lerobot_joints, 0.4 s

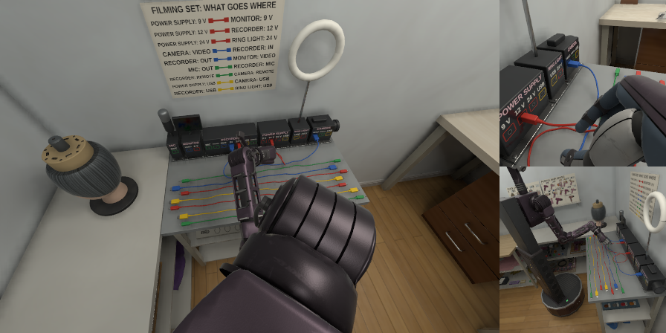R joints 8 0 48 105 -47 -73 104, 302 -538 132, 40 -53 -75, -77 -63 3, 11, tips 13 23 104, 13 56 105, 5 36 62, -8 34 56, -18 33 50. Torso joints 733. Base. Head -59 52. Camera 88 -67 697, 31 -53 -79, -86 -51 0
{"j1.pos": 8.0, "j2.pos": 0.1, "j3.pos": 47.6, "j4.pos": 105.0, "j5.pos": -47.3, "j6.pos": -73.3, "j7.pos": 103.7, "grip.pos": 13, "thumb_x.pos": 12.8, "thumb_y.pos": 22.8, "thumb_z.pos": 104.4, "index_x.pos": 12.6, "index_y.pos": 56.0, "index_z.pos": 105.4, "middle_x.pos": 5.1, "middle_y.pos": 36.3, "middle_z.pos": 62.4, "ring_x.pos": -8.0, "ring_y.pos": 33.6, "ring_z.pos": 55.8, "little_x.pos": -18.1, "little_y.pos": 33.0, "little_z.pos": 49.7, "t1.pos": 733.0, "forward.pos": 0.0, "left.pos": 0.0, "turn_left.pos": 0.0, "pan.pos": -59.5, "tilt.pos": 52.0}

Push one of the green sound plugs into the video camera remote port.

{"j1.pos": 8.0, "j2.pos": 0.4, "j3.pos": 47.9, "j4.pos": 104.4, "j5.pos": -47.1, "j6.pos": -73.1, "j7.pos": 103.8, "grip.pos": 13, "thumb_x.pos": 12.9, "thumb_y.pos": 22.6, "thumb_z.pos": 104.5, "index_x.pos": 12.3, "index_y.pos": 56.5, "index_z.pos": 105.5, "middle_x.pos": 4.9, "middle_y.pos": 36.1, "middle_z.pos": 62.4, "ring_x.pos": -8.0, "ring_y.pos": 33.6, "ring_z.pos": 55.9, "little_x.pos": -17.7, "little_y.pos": 33.0, "little_z.pos": 49.6, "t1.pos": 733.0, "forward.pos": -3.6, "left.pos": -28.5, "turn_left.pos": -3.0, "pan.pos": -59.4, "tilt.pos": 52.0}
